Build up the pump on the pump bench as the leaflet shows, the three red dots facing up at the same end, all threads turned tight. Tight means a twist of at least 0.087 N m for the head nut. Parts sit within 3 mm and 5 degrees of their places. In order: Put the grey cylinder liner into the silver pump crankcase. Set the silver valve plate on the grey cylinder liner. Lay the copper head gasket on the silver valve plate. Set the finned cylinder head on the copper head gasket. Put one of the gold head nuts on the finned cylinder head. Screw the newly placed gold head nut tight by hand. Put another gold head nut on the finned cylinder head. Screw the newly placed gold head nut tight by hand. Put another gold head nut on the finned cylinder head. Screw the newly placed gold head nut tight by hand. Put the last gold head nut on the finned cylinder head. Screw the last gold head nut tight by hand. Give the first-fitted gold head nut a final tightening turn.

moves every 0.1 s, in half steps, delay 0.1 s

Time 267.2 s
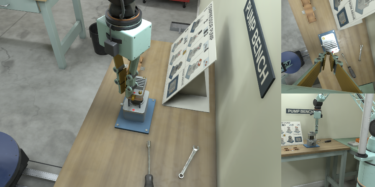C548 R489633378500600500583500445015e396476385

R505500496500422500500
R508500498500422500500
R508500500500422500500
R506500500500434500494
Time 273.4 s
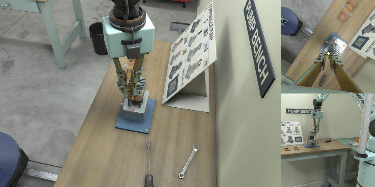C548 R492633378500600500596500528015e398477384

R499500498500502500500
hold
hold
R500502500500500500485
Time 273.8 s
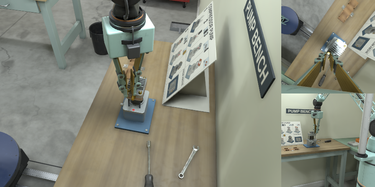C548 R492633378500600500596500529015e398477384

hold
hold
R500500500
hold
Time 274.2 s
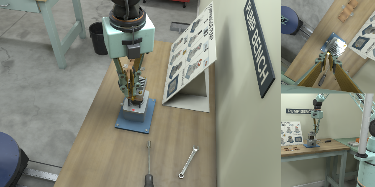C548 R492634378500600500596500529010e398477384

hold
R498500499500522500500
R496500499500544500500
R494500500500552500500
R494500500500548500500
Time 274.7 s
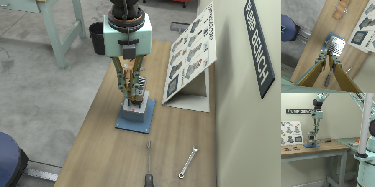C548 R491634378501600500600499507010e397477384

R496500501501528502500
R498500501501508502500
hold
R500500500500500500500
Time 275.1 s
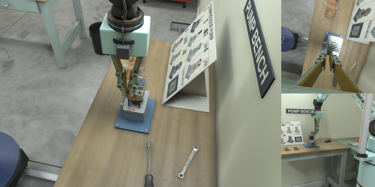C548 R491634378500600500599500489010e397477384

hold
R498500501500504500500
R498500501500522500500
R496500501500542500500
R494500502500550500500
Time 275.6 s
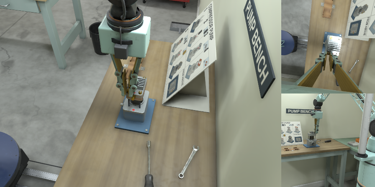C548 R490634378500600500597500477010e397476384

R494500502501546502500
R496500501501528502500
R498500501501510502500
hold
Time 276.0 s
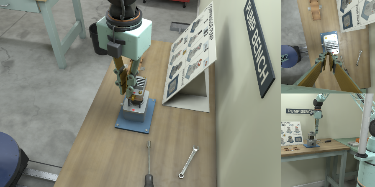C548 R490634378500600500587500451010e397476384

hold
R498500501500522500500
R497500503500544500500
R495500504500550500500
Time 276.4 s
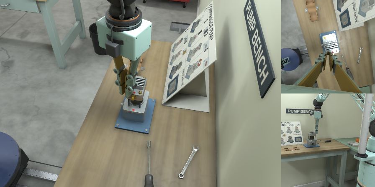C548 R489634378500600500581500441010e397476384

R497500503501548502500
R499500502501530502500
hold
hold
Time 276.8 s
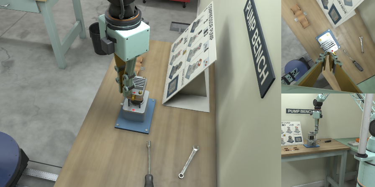C548 R489634379499600500561500421009e396476385

R500500500499498498510
R500500500500500500506
R500500500500500500500
R500500500
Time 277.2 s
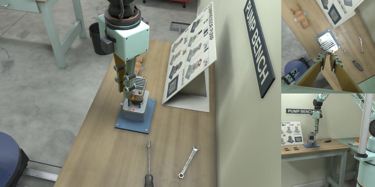C548 R489634379500600500561500421019e396476385

hold
hold
R502500499500494500500
R503500497500466500500
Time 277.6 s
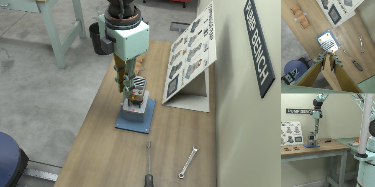C548 R489634379500600499562500421015e396476385

R505500496500438500500
R505500496500424500500
R505500496500422500500
R507500496500424500500
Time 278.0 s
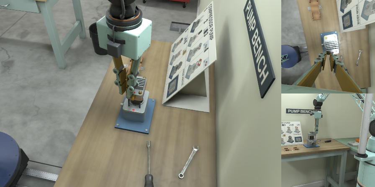C548 R490633378500600500591500459015e397476384

R508500498500424500500
R508500500500422500500
R506500500500428500500
R504500501500458500500
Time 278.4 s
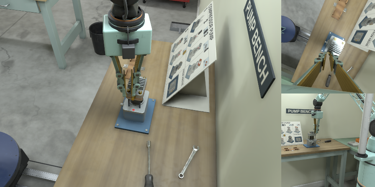C548 R491633378500600500599500517015e397477384

R500500500500486500500
R500502500
hold
R500500500
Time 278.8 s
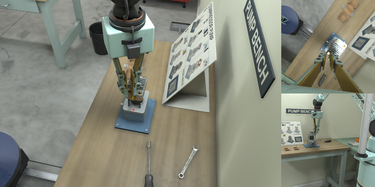C548 R492634378500600500596500529015e398477384

hold
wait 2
R498500501
hold
hold
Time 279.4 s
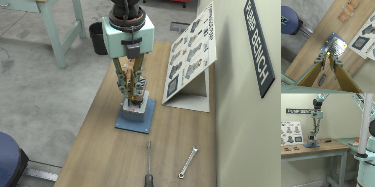C548 R491633378500600500596500529015e398477384

hold
R500500500500500500485
hold
hold
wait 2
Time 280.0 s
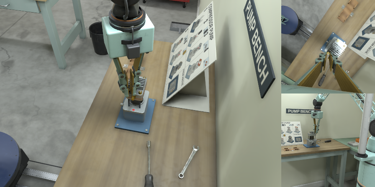C548 R492633378500600500596500529010e398477384

hold
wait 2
R496500499501522502500
R493500498501544502500
R493500498500552500500
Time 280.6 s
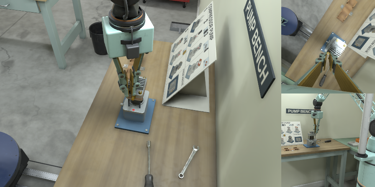C548 R491633378500600500598500522009e398477384

R493500498500548500500
R496500499499530502500
hold
R498500499501502502500
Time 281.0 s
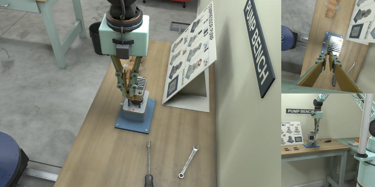C548 R491633378501600500599499490009e397476384

R498500499
hold
R498500499498504501500
R496500499498522501500
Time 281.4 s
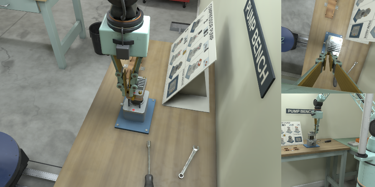C548 R491633378501600500599500489009e397476384

R494500500500542500500
R494500500501552502500
R494500502501550502500
R496500501501530502500
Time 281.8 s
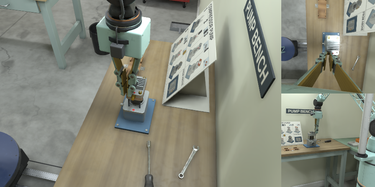C548 R490633378501600500593499464009e396476384

hold
hold
R498500501500502500510
R498500501500502500505
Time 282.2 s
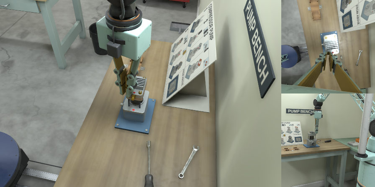C548 R490633378500600500588500452010e397476384

hold
hold
R500494500
R501476502500498500500
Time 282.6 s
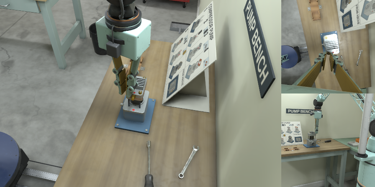C548 R489633378500600500587500451015e396476384

R503458510500492500500
R507466533500470500500
R512488557501448502500
R516502570499440502500
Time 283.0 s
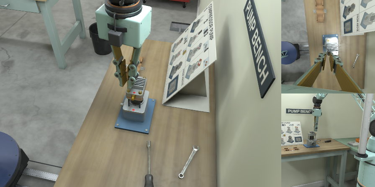C548 R490627383501600500594499466015e394473386

R515502568498438501503
R514504565500442500500
R511510555502450499500
R507518533502472499500
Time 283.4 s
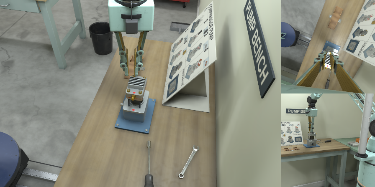C548 R493628398500600499599500511018e396475395

R501524510502492499500
R500526500
R500520500
R500510500
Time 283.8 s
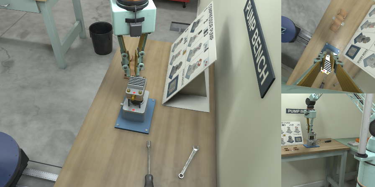C548 R494633401500600500598500519018e399478397

hold
hold
hold
R498500499500466500497
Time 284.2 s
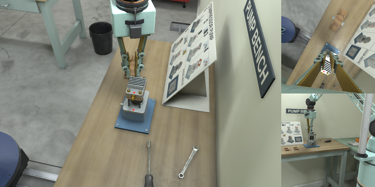C548 R494633400500600500598500519018e399479397

R496500499500444500491
R498500501500490500500
R502500501500548500497
R507500502500574500500
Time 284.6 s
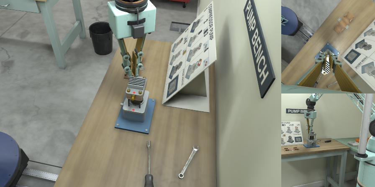C548 R494633400500600500595500531010e399478397

R506500500500580500500
R506498500500580500500
R506498498499578498500
R505498496501578498500
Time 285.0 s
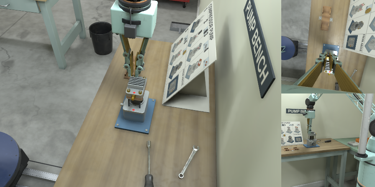C548 R495633400499600500596501472009e400480397

R503498497501568498505
R499500498500512500500
R494500502498452501500
R493500504500426500500
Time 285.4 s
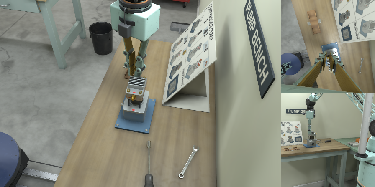C548 R496633400500600500586500449015e400480396

R493498504500422500500
R494498500500422500500
R492500500500424500500
R491500498500424500500
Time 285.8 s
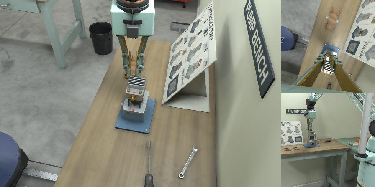C548 R494633401500600500600500507015e399479397

R494500500500434500494
R500500500500488500500
R506500500500548500500
R506500500500576500500
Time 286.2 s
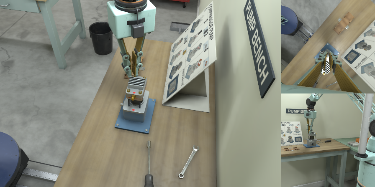C548 R494633401500600500595500532010e398478397

R506500500500580500497
R506500500500580500500
R506502498500578500500
R505502496499578498500
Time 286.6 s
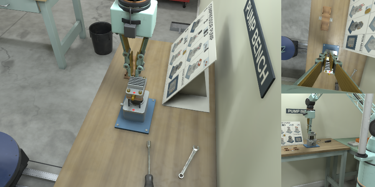C548 R495633401499600500596501472011e400480397

R503500497499568498510
R500500500499512498504
R494500502502452499500
R492500502500426500500
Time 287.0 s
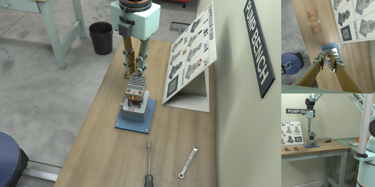C548 R496633400500600500586500449019e400480397

R494500502500422500500
R493500504500422500500
R492500500500422500500
R491500498500422500500
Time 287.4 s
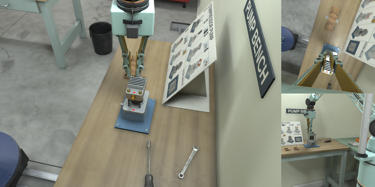C548 R494633401500600500600500507015e399479397

R493500498500428500500
R498500499500456500500
hold
hold
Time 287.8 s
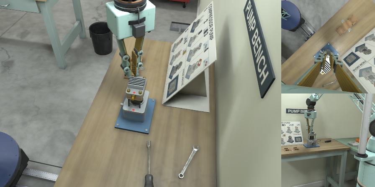C548 R493633400501600500588500548015e398478397

hold
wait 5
R502502499500500500485
hold
R500500500
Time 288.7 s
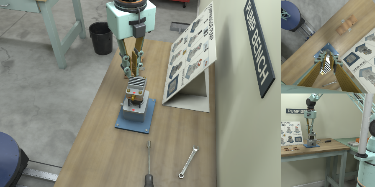C548 R493633400500600500588500547015e398478397

hold
hold
hold
hold
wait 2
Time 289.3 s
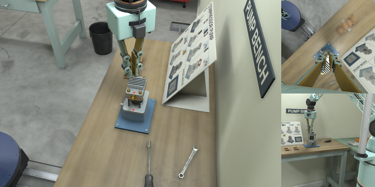C548 R493634400500600500588500547010e399478397

R502498501500522500500
R504498501500544500500
R504498501500550500500
R504498501501546498500
